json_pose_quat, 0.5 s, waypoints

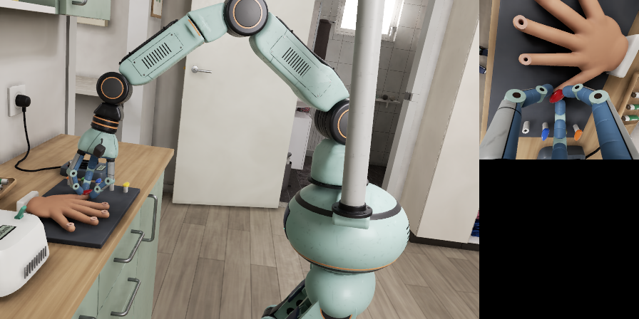R 513 343 37, 11 23 -97, 99 7 13, 20, tips 0 -19 146, 13 7 144, -15 11 147. Camera -67 1116 431, 26 -92 -28, -94 -30 14
{"arm": {"position": [0.513, 0.343, 0.037], "rotation": [0.037, -0.669, -0.732, -0.122], "gripper": 0.020, "thumb": [0.000, -0.019, 0.146], "index": [0.013, 0.007, 0.144], "middle": [-0.015, 0.011, 0.147]}}

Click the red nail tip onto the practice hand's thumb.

{"arm": {"position": [0.512, 0.342, 0.058], "rotation": [0.014, -0.561, -0.825, -0.069], "gripper": 0.009, "thumb": [0.000, -0.012, 0.146], "index": [0.011, 0.006, 0.146], "middle": [-0.009, 0.005, 0.147]}}
